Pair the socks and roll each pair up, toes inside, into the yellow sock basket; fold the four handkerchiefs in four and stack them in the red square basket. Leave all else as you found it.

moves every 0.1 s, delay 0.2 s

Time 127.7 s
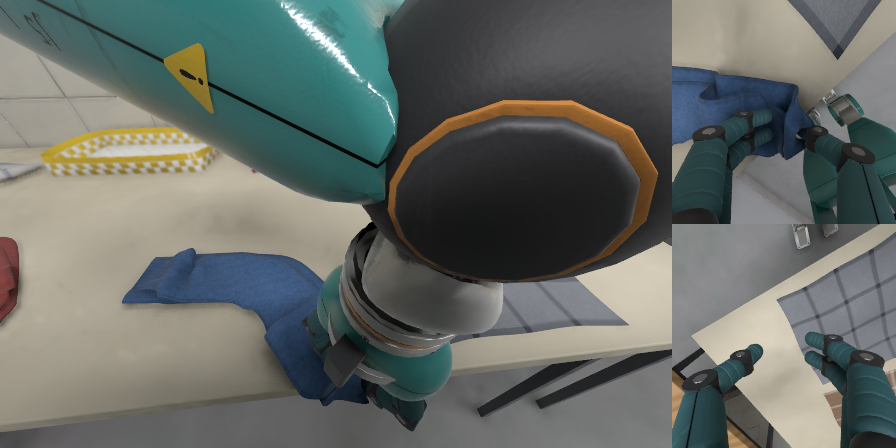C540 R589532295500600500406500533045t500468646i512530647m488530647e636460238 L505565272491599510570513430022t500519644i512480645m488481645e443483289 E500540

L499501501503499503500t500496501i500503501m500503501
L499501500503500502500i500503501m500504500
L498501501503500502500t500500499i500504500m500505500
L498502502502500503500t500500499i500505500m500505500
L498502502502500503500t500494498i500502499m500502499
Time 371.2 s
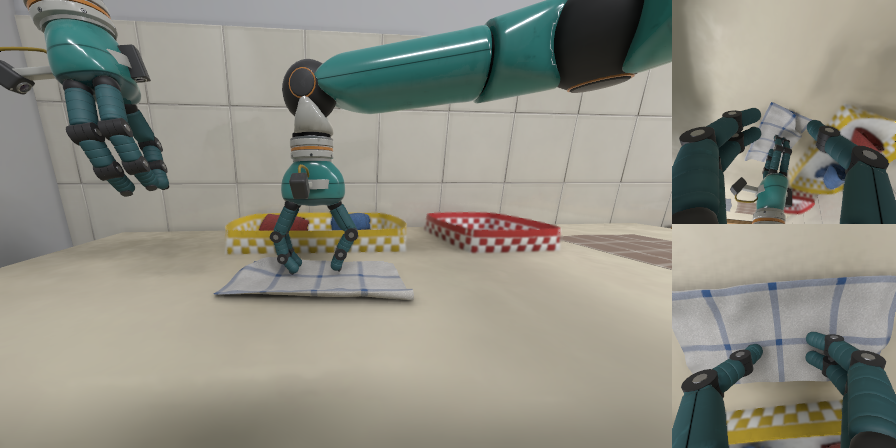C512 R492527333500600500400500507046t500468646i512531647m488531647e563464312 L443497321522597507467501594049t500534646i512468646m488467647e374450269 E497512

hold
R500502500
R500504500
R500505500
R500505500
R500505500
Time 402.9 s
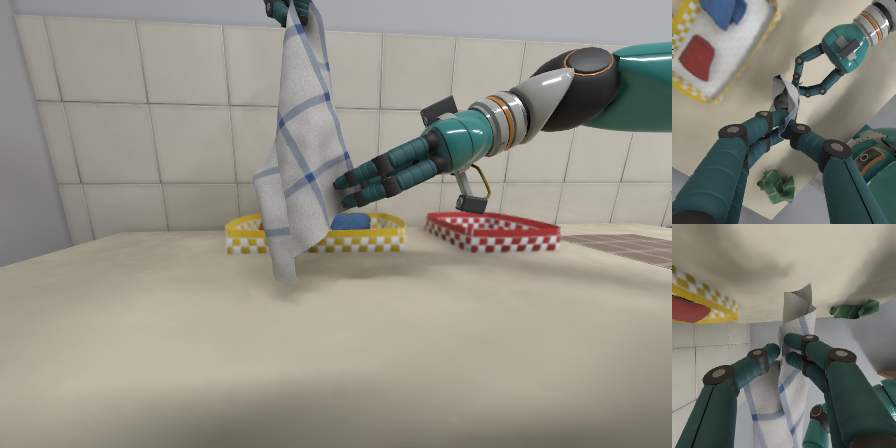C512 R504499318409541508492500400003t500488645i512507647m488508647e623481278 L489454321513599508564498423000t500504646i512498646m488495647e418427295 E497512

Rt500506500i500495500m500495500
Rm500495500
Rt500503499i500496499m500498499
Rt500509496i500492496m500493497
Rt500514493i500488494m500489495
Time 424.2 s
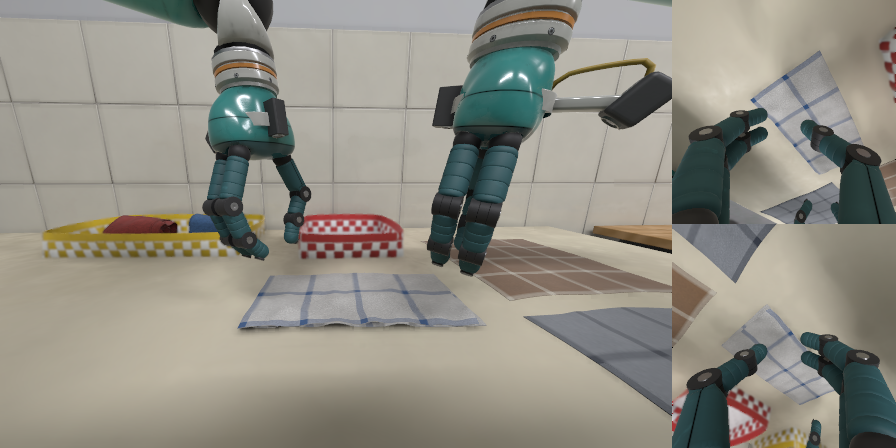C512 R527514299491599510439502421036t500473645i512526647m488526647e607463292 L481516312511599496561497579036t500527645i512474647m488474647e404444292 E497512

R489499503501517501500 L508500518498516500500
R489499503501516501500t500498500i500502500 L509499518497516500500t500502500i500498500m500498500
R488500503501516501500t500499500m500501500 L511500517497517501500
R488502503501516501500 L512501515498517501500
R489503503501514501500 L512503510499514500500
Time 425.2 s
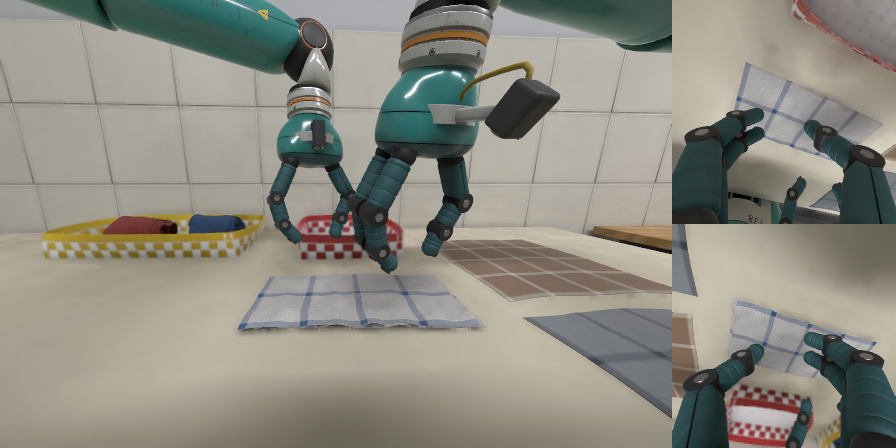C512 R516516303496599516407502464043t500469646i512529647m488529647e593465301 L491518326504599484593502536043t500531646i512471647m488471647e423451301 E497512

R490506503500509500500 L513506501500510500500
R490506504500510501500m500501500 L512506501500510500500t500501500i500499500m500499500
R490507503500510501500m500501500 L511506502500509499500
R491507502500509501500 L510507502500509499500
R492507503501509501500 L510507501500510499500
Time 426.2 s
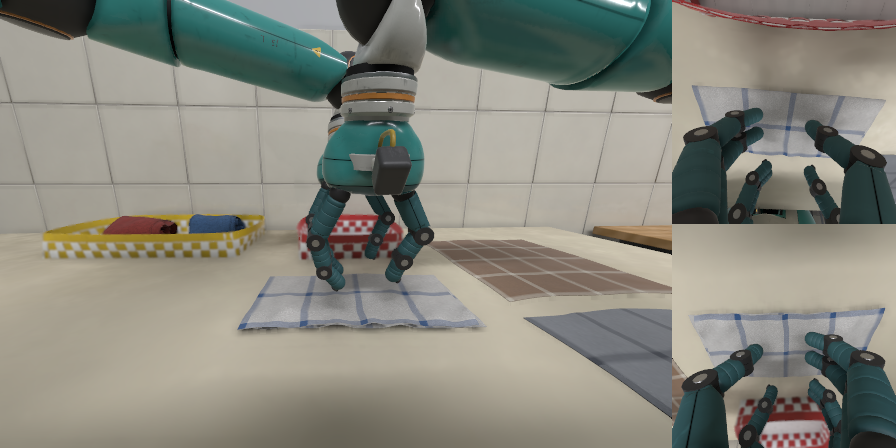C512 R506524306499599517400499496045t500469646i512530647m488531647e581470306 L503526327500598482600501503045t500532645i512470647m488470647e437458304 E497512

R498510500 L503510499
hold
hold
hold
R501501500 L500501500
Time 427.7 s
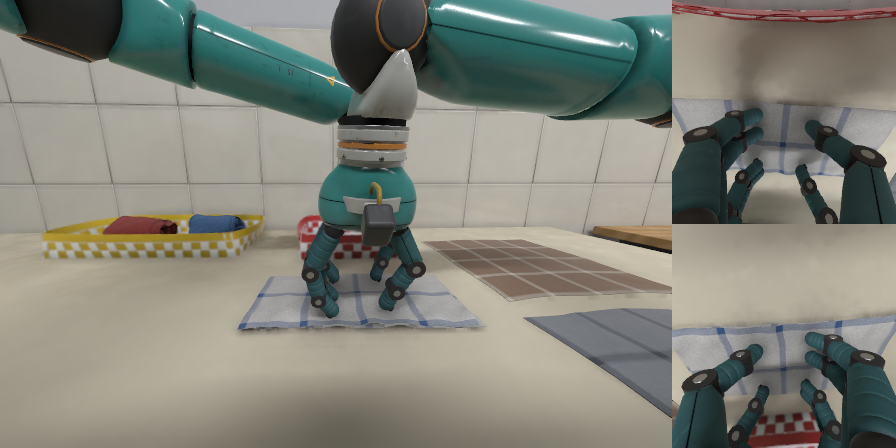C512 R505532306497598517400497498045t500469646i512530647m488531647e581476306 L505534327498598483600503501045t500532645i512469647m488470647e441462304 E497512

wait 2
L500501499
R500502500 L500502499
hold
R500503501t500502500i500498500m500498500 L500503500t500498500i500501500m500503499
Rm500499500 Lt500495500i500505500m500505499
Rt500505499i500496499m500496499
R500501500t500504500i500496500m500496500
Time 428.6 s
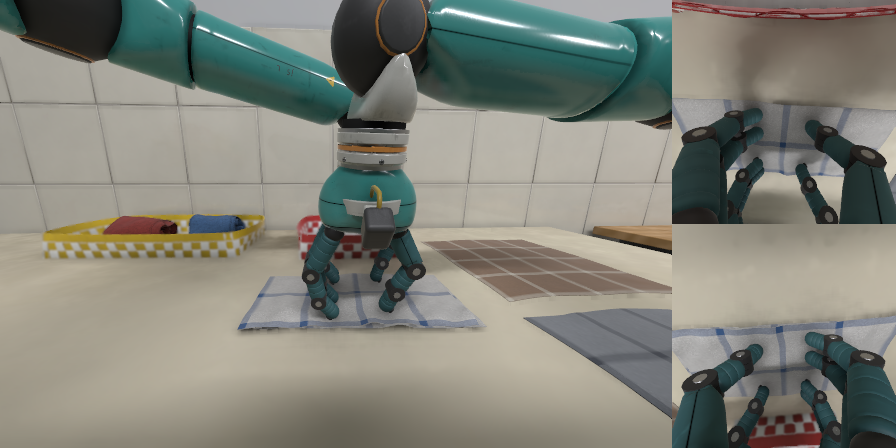C512 R505532307497598517400497499044t500469646i512530647m488530647e581476306 L505534327497599483600503501045t500532645i512469646m488470647e441462304 E497512

R500502500i500497500m500497500 Lt500497499i500501500m500502500
Rt500507498i500494499m500495499 Lt500493498i500504499m500505499
Rt500511497i500491498m500492498 L500502500t500489497i500508499m500508498
hold
R500502501t500505500i500495500 Lm500505499
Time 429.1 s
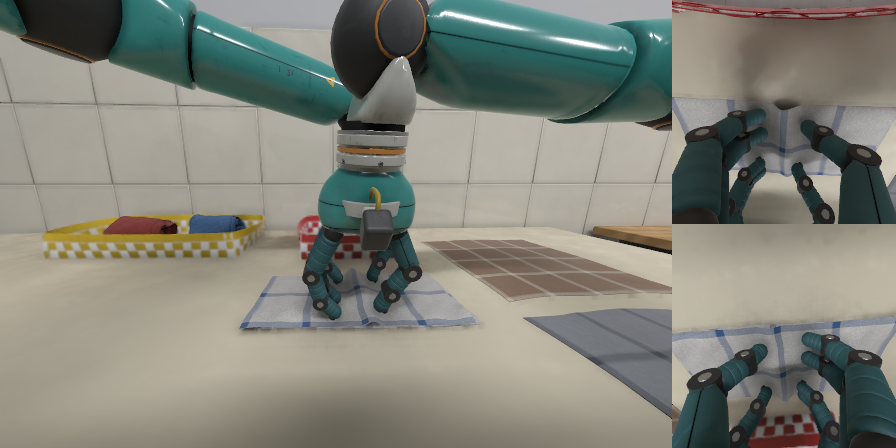C512 R505532307497598517400497499035t500474645i512526646m488526646e581476306 L505534327497599483600503501034t500525645i512473646m488476646e441462304 E497512

Rt500500501m500498501 L500502499t500499501m500502501
Rt500498501i500500501m500500501 Lt500502502i500500501m500500501
R501502500t500498501 L500502500i500499501m500499501
Rt500498501i500501501
Rt500498501m500501501 L500503500
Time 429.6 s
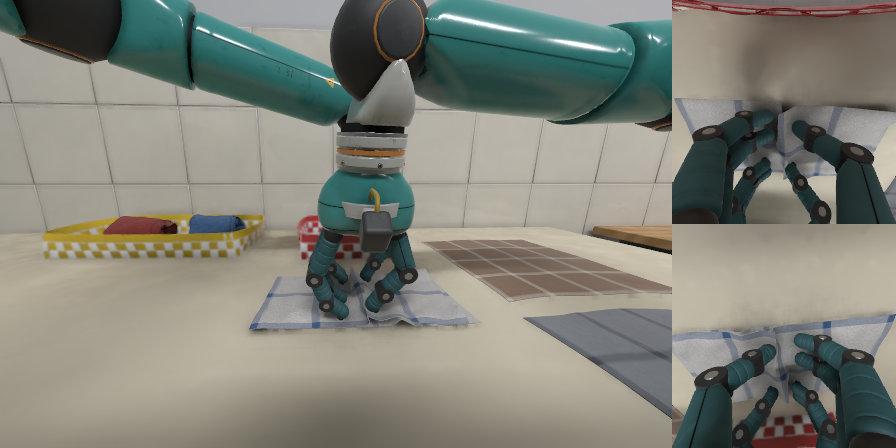C512 R505533307497598517400497499019t500482644i512518645m488519645e581477306 L505534327497599483600503501019t500518644i512481645m488482645e441462304 E497512

hold
Rt500502500i500499501m500498500 Lt500498500i500501501m500502500
Rt500506498i500496500m500494498 L500502500t500494498i500504500m500505499
Rt500508497i500494499m500493497 Lt500492497i500506499m500507498
Rt500507497i500494499m500494498 Li500506499
Rt500505499 Lt500495499m500505499
Ri500497500m500497500 L501502500i500503500
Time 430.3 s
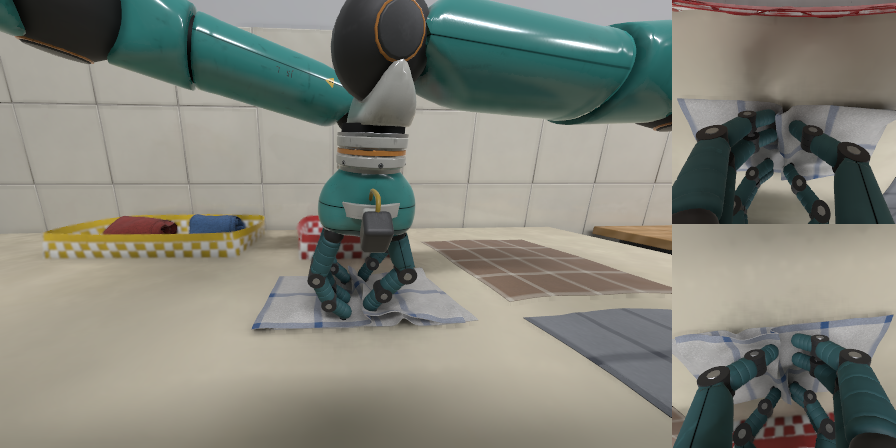C512 R505533307497598517400497499011t500487642i512515644m488515644e581477306 L505534327497599483600503501010t500513642i512484644m488487644e441462304 E497512

R500502500t500502500 Lt500497500m500503500
Rt500503500i500497500m500497500 L500502500t500496499i500503500m500504499
L500503500m500504499
Rm500498500 Lt500497499i500502500m500504499
R501503500t500503499i500497500m500498500 Lt500497499
Ri500496500m500498500
R501502500t500503499m500498500 Li500502500
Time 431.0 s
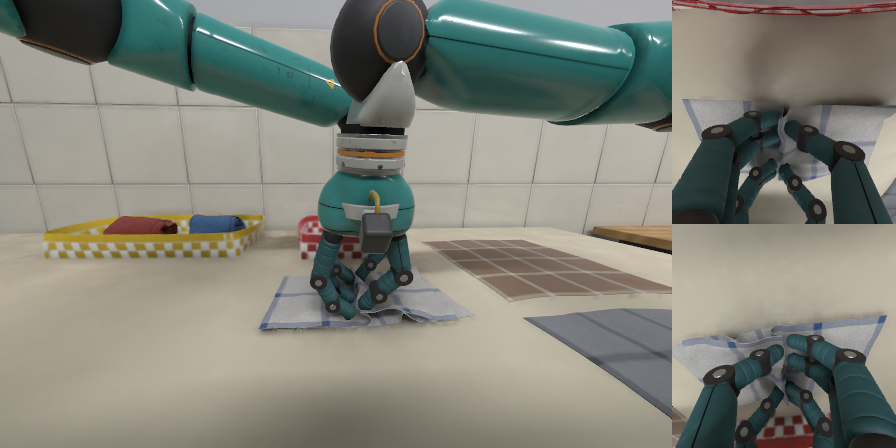C512 R505533307497598517400497499002t500491642i512511644m488510644e581477306 L505534327498599483600503501002t500509642i512489643m488491644e441463304 E497512

Rm500498500
Rt500502500i500498501m500498500
Rt500502500 L500502500
R500503500t500502500m500498500 Lt500496499
Rt500503500i500498501m500498500
R501503500
Rt500503499m500498499 Lm500504500
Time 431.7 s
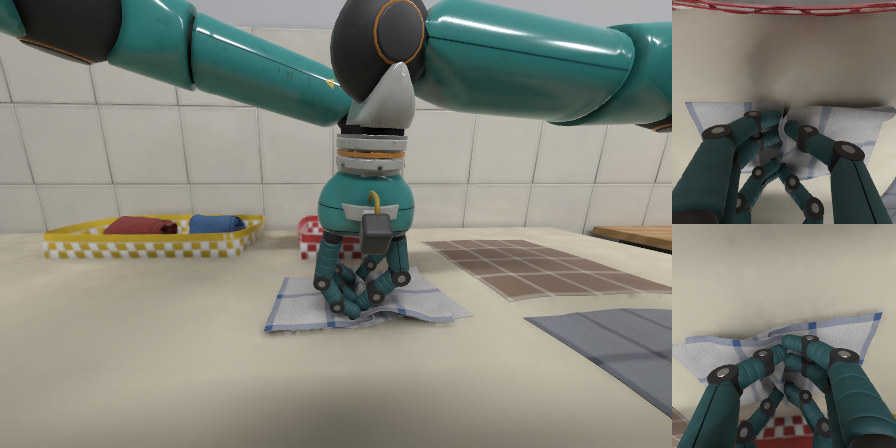C512 R505533307497598517400497499000t500495642i512505643m488506644e581477306 L505534327498599483600503501002t500509642i512489643m488491644e441463304 E497512

Rt500504499i500498500m500497499 Li500503500
R501502500t500503499 Lm500504499
R501499500t500499500i500501501m500500501 Lt500495498
R501496499t500492502i500507502m500507502 Li500503500m500504498
R500493499t500488503i500509503m500510502
R500490499t500489503i500510502m500510502 L500502500m500504499
R500490499501500500500t500492501i500508501m500508501 L500500500
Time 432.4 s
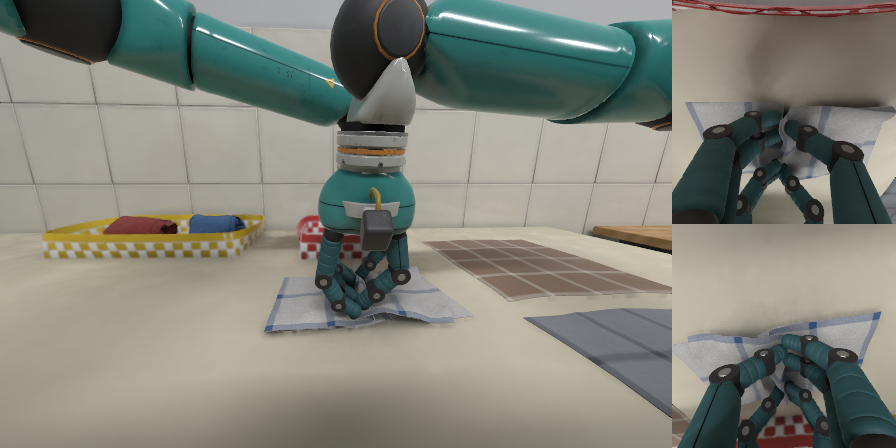C512 R505532307497598517400497499000t500494643i512506644m488506645e581476306 L505534327498599483600503501002t500509643i512489644m488491645e441463304 E497512

R500490498t500494500i500506500m500506500 L500497500
R500489498502500499500t500495500i500505500m500505500 L500493500499500499500i500504499
R500489498t500494500i500505500m500505500 L500490501
R499489498501500499500i500504500m500504500 L500490501500500499500
R500489498501500499500t500495500i500506500m500505500 L500490500t500494498m500504498
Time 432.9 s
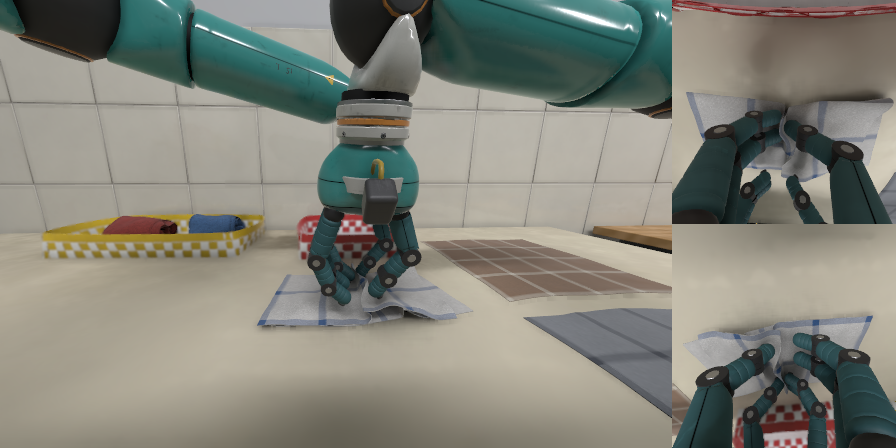C512 R505527306498598519400498499021t500481645i512518646m488518646e580473306 L505533327498598482600502501001t500509643i512490645m488492645e441462304 E497512

R500489498502500499500m500504500 L500489500
R500490498t500495500i500505500m500505500 L500489500500500499500
R500489498501500500500 L500490500i500504499m500505499
R500489498502500499500t500495500i500505500m500505500 L500491500
R500489498 L500492500
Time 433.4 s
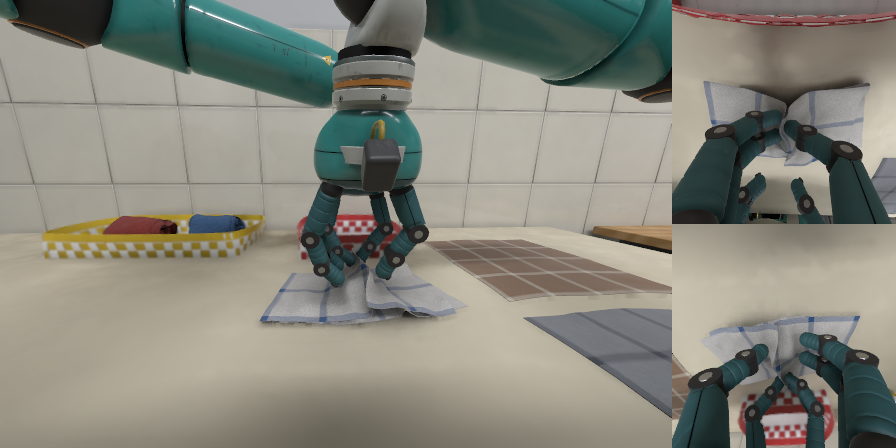C512 R505521305499598522400499498034t500474645i512525646m488525646e579470307 L505527327499598483600501501000t500508643i512490645m488492645e440459304 E497512

R500491498501500500500 L500494501499500499500m500505498
R500495499 Lt500493498i500505499
L500500500500500500500m500505498
R500500500 Lt500493497
Lt500492497i500506498m500506498
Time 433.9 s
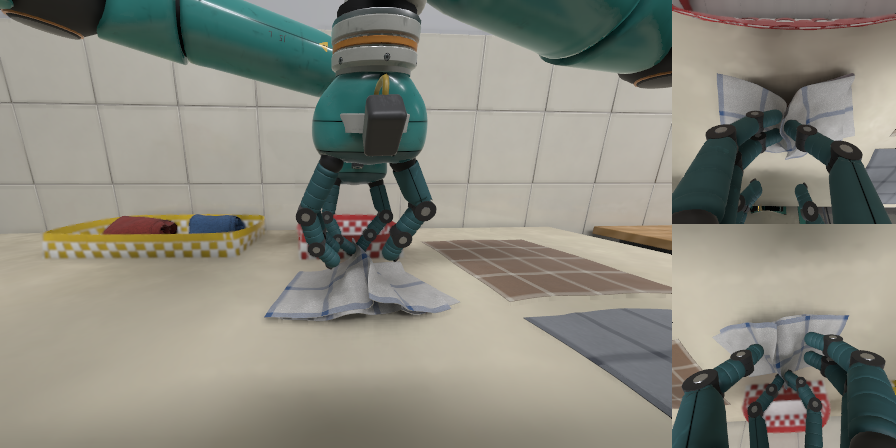C512 R505516304499597524400500498043t500469645i512530646m488529646e578466307 L505523327501598482600499501000t500509644i512490645m488492645e439458304 E497512

hold
L500502501498500500500
R500501501 L500505503496499500500
R501504503499500499500t500503500i500497500m500497500 L500508505494499500500m500507497
R502507505497499499500 L500509505493499500500
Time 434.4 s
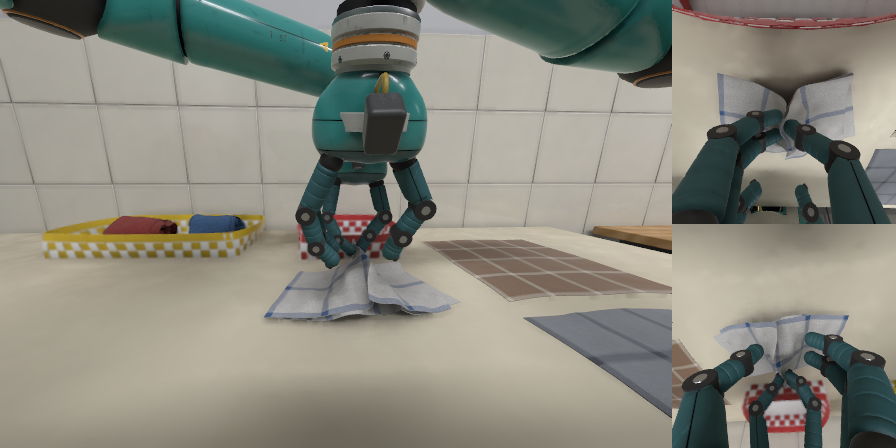C512 R505516304499597524400500498044t500469645i512530646m488530646e578466307 L505524327500598481600500501000t500508644i512490646m488492646e439458304 E497512

R503510506495498500500i500498500m500498500 L499509505492499500500
R503511508494497500500t500506499i500495499m500495499 L499510505492499499500
R503512509494497500500t500501500i500499500m500499500 L500510506493499499500
R503513509494497500500t500504499i500497499m500497499 L500509505493499500500
R503513508494497500500t500502501i500498501m500498501 L500508504494499500500
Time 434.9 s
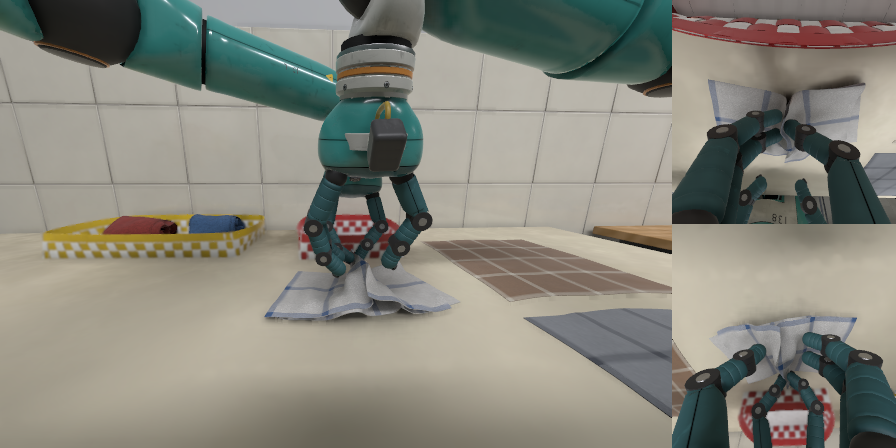C512 R506520306500598518400500496037t500473645i512527646m488527646e580469306 L504528330501595468600500503000t500508644i512490646m488492646e444464304 E497512

R503513508495497499500t500501500i500499500m500499500 L500506503495499500500
R503511507496498499500t500505499i500496500m500496500 L499504502
R502508506496498500500t500501500i500500501m500499500
R501504503t500504499i500497499m500497499
Rt500500501i500498500m500499500
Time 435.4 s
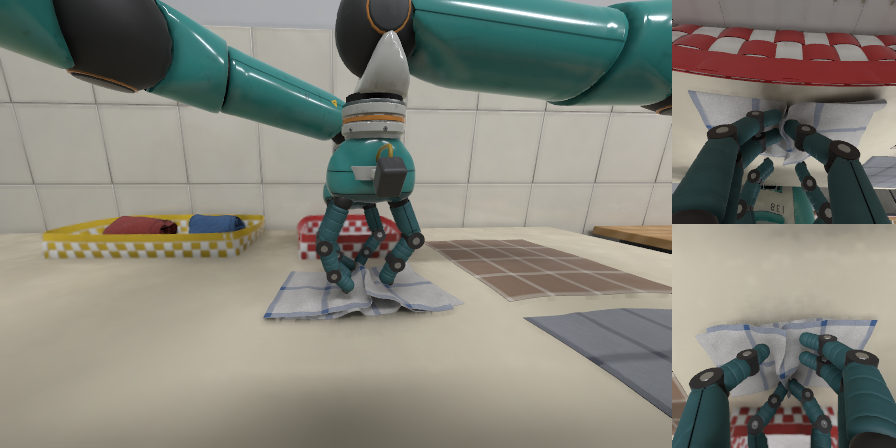C512 R508526310500600508400501491030t500476645i512524646m488524646e582473306 L504532331502591459600500505000t500508644i512490646m488492646e450469304 E497512

R500500500t500502500m500498500
Rt500499501m500499501
R500501500t500500501i500501500m500501500
R501504501499500500500t500499500
R503507501498500500500t500497500i500503500m500503500
R504509502497500499500t500494500i500504500m500504500
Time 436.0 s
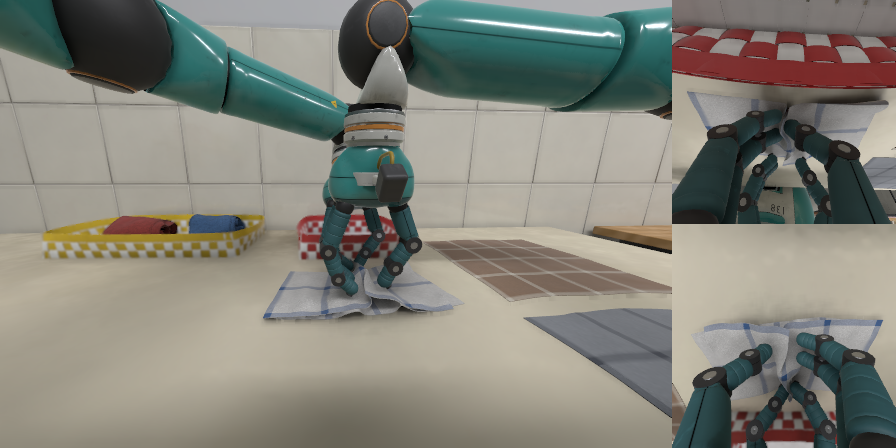C512 R508528311500600506401500490026t500479645i512521646m488521646e583474305 L504532331502591459600500505000t500508644i512490646m488492646e450469304 E497512

R503509502
R501506501499500500500m500503500
hold
hold
hold
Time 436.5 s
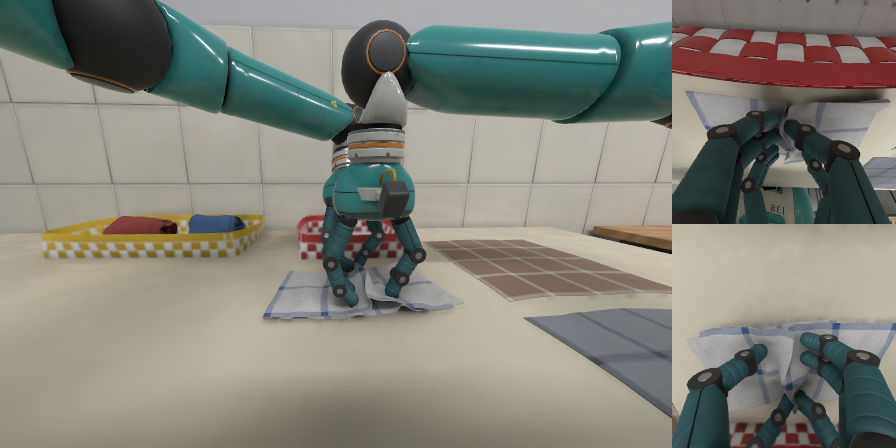C512 R509531312500600502401500489035t500473646i512526646m488525646e583476305 L504532331502591459600500505000t500508644i512490646m488492646e450469304 E497512

R500501500
R500503500
R500504500
R500505500
R500505500
R500500500i500501501
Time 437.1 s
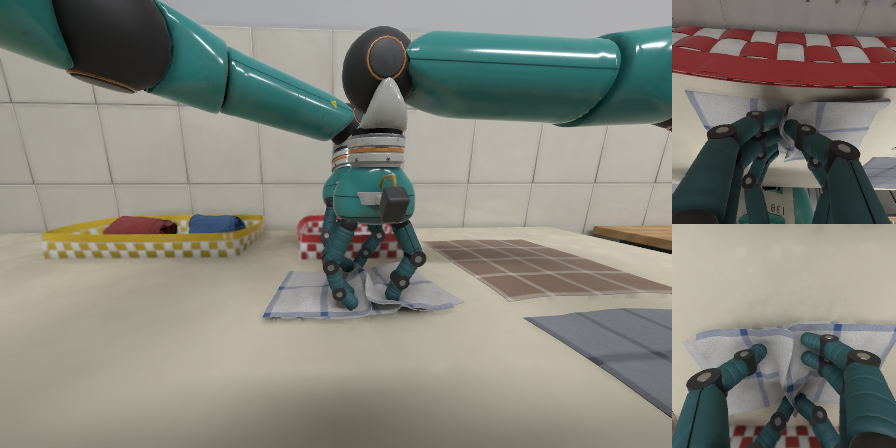C512 R509532312500600502401500490036t500473646i512526646m488526646e584477305 L504532331502591459600500505000t500508644i512490646m488492646e450469304 E497512

hold
hold
Ri500501501
hold
hold
Ri500502501
R501501500
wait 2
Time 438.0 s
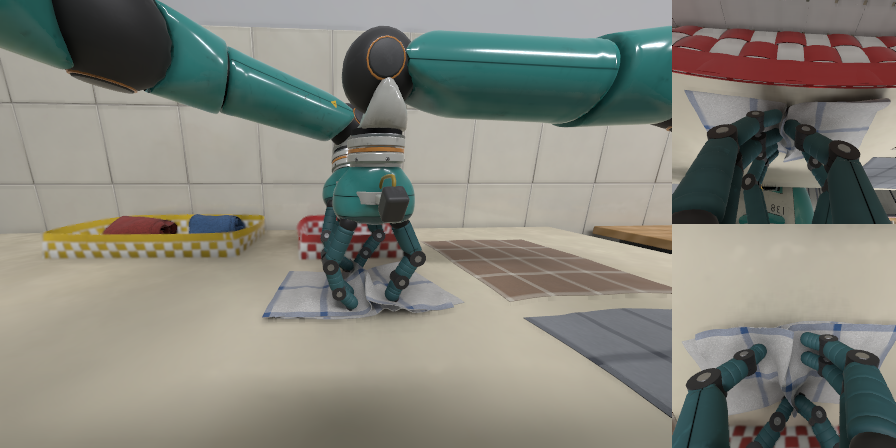C512 R509532312500600502401500489036t500472645i512526647m488526646e584477305 L504532331502591459600500505000t500508644i512490646m488492646e450469304 E497512

R500502500
hold
Rt500498500i500504500m500502500
Ri500505500
R501502500
Ri500505501
Rt500497500i500507501m500503500
Ri500507501
Ri500507501
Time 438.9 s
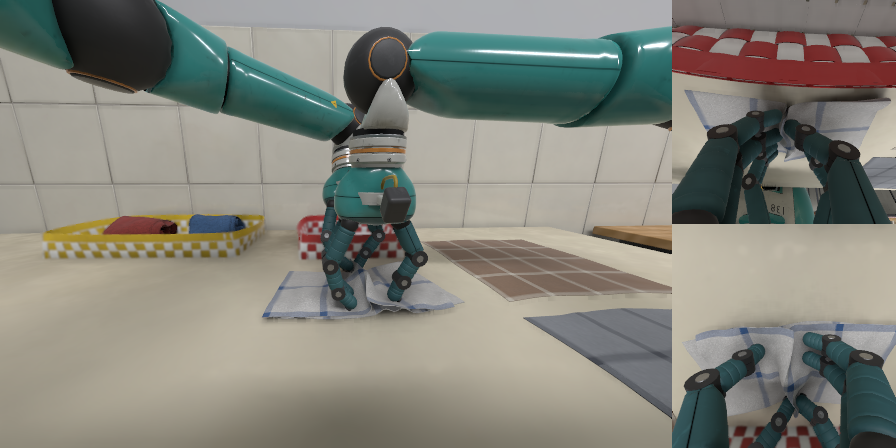C512 R509532312500600502401500490040t500471646i512528646m488528646e584477305 L504532331502591459600500505000t500508644i512490646m488492646e450469304 E497512

Ri500506501
Rt500497500i500508501m500503500
R501502500
Rt500495500i500510501m500505500
Rt500497500
R500501500
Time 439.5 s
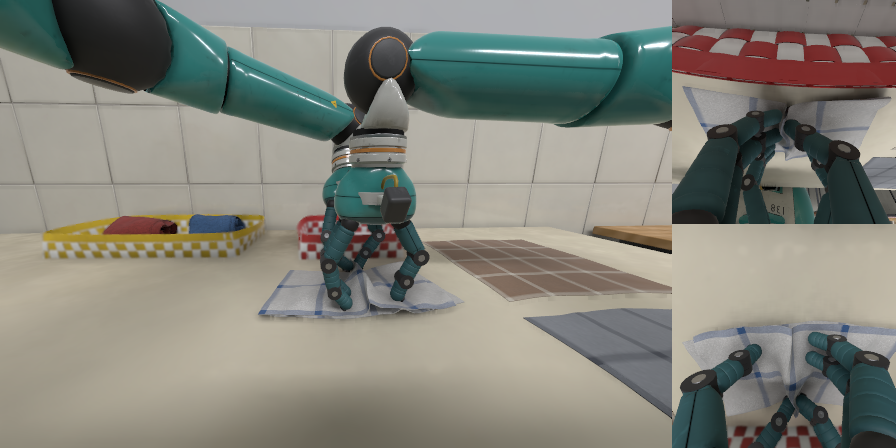C512 R510532312500600502401500490049t500466645i512534646m488532646e584477305 L504532331502591459600500505000t500508644i512490646m488492646e450469304 E497512

Rt500499500
R500502500t500497500i500506500m500503500
R501502499
hold
Ri500502501
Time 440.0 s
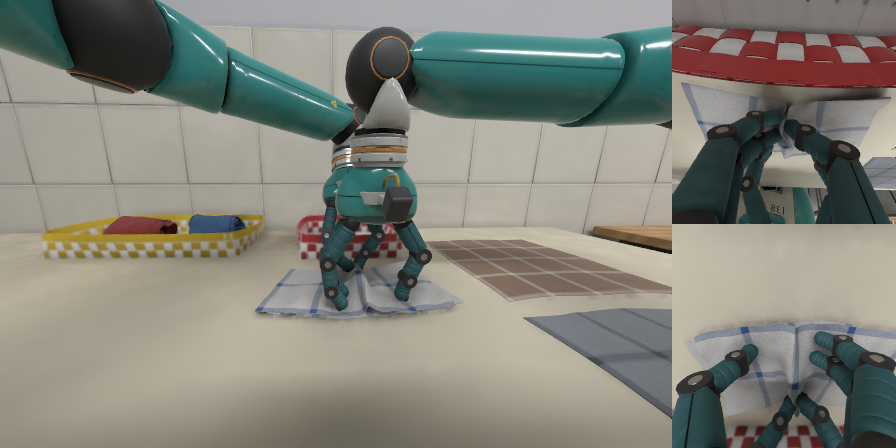C512 R510532312499600502401500490059t500462645i512541646m488536646e584477304 L504532331502591459600500505000t500508644i512490646m488492646e450469304 E497512

hold
Ri500500501
Ri500499501
R500500500500500500500t500501500i500497500m500500501
R499498500t500503500i500498500m500498500
R498497500500500499500t500507499i500495499m500495500
R497496500t500501500i500499500m500499500
R497496500t500504500i500496500m500496500
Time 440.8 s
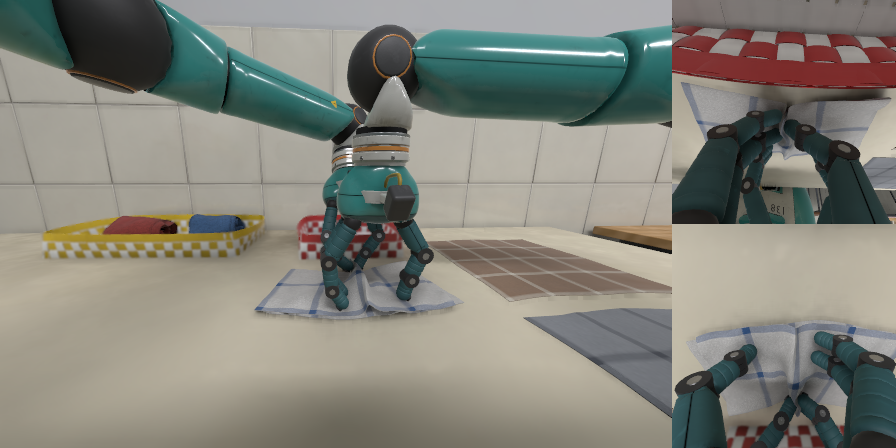C512 R510532312499600502401499490059t500463645i512540647m488537646e585477304 L504532331502591459600500505000t500508644i512490646m488492646e450469304 E497512

R496497500499501500500t500500501i500496500m500499500
R494499500t500503500i500498500m500498500
R493500499499501499500t500507499i500495500m500495500
R494500499499501499500t500502500i500499500m500499500
R496500499499501500500t500505499i500495499m500496499
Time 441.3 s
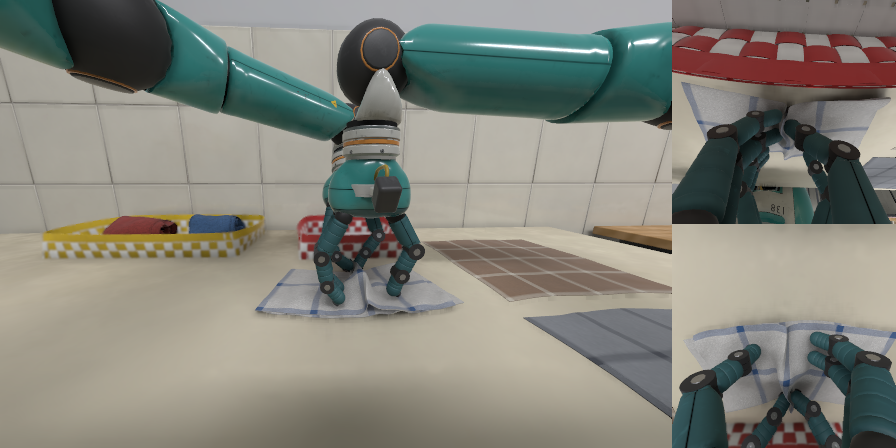C512 R507531312500600501400500491051t500467646i512535647m488533646e582476305 L504532332502591459600500505000t500508644i512490646m488492646e450469304 E497512

Rt500497500i500498500m500501500
hold
hold
R500501501
R500502501
